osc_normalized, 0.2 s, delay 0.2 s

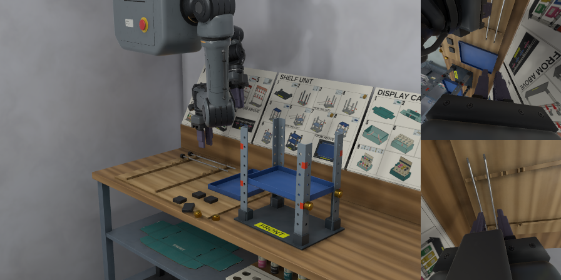R 261 105 108, 7 1 -100, -99 -12 -7, 30. L 368 30 262, -19 -38 -91, 96 13 -25, 16. Base. Camera -1001 -1612 754, 57 77 -28, 80 -60 -1

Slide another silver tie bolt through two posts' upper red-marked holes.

[-0.002, 0.028, -0.139, -0.006, 0.043, -0.004, 0.37, 0.000, 0.000, 0.000, 0.000, 0.000, 0.000, 0.67, 0.000, 0.000, 0.000]
